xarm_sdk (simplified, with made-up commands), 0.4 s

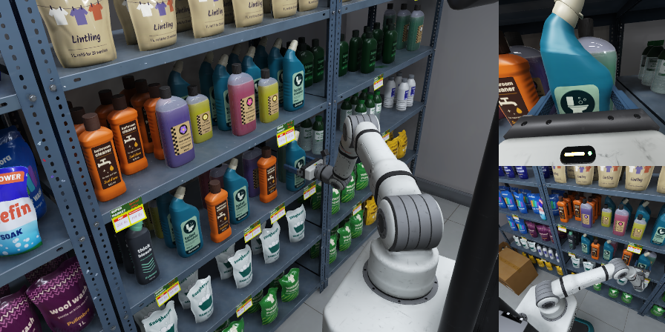R 649 -531 122, 99 -14 0, -14 -99 -1, 98. Base. Camera -80 721 921, 54 -69 -49, -81 -58 -6
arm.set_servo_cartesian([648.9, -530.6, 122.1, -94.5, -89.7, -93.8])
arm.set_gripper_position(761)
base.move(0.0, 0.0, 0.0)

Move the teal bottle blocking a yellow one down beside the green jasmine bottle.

arm.set_servo_cartesian([648.5, -529.8, 119.9, -100.3, -89.7, -87.9])
arm.set_gripper_position(850)
base.move(0.1, 0.0, 0.0)
